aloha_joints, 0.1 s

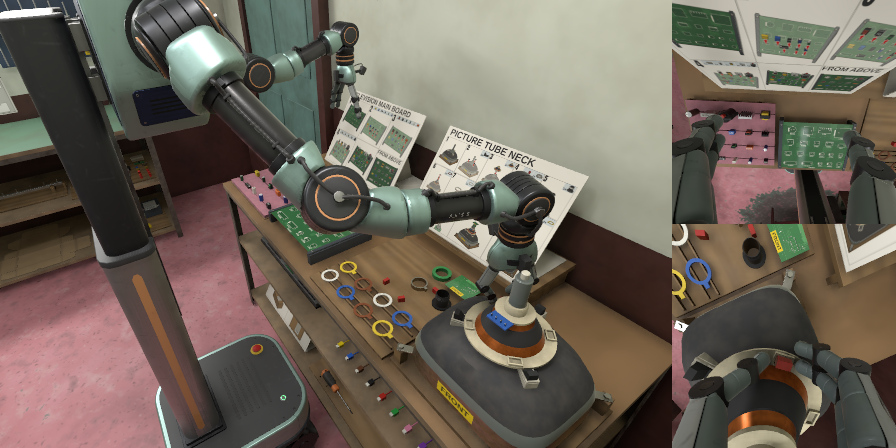R joints 22 40 59 40 -82 1, 509 -566 192, 11 1 -99, 93 -35 10, 27, tips 0 -24 145, 12 19 146, -12 20 147. L joints 53 0 55 0 -108 90, 657 237 338, 0 0 -100, 0 -100 0, 126, tips 0 75 145, 12 -74 147, -12 -74 147. Torso joints 828. Base. Camera -57 -885 760, 41 72 -56, 85 -53 -4
[0.923, 0.000, 0.957, -0.001, -1.879, 1.570, 1.00, 0.000, 0.075, 0.145, 0.012, -0.074, 0.147, -0.012, -0.074, 0.147, 0.386, 0.707, 1.036, 0.690, -1.436, 0.011, 0.21, 0.000, -0.024, 0.145, 0.012, 0.019, 0.146, -0.012, 0.020, 0.147, 0.828, 0.000, 0.000, 0.000]

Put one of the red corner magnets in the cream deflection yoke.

[0.923, 0.000, 0.957, -0.001, -1.879, 1.570, 1.00, 0.000, 0.075, 0.145, 0.012, -0.074, 0.147, -0.012, -0.074, 0.147, 0.383, 0.709, 1.044, 0.693, -1.439, 0.015, 0.20, 0.000, -0.022, 0.145, 0.012, 0.019, 0.146, -0.012, 0.020, 0.147, 0.828, 0.000, 0.000, 0.000]
